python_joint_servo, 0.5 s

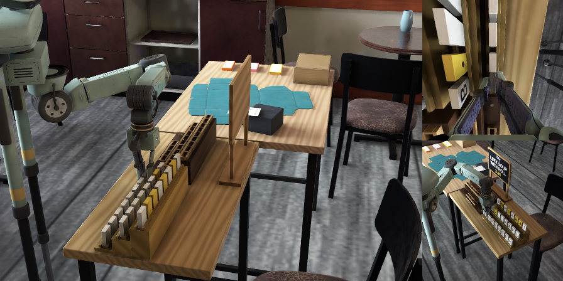R joints -19 98 78 125 76 95 7, 501 -267 56, 0 0 -100, -91 41 0, 12. Torso joints 585. Base. Camera 438 -1716 852, 16 89 -43, 98 -18 0
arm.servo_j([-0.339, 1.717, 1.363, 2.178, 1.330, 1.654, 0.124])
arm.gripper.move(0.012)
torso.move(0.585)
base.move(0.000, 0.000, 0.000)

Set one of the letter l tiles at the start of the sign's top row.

arm.servo_j([-0.344, 1.732, 1.336, 2.170, 1.303, 1.668, 0.130])
arm.gripper.move(0.009)
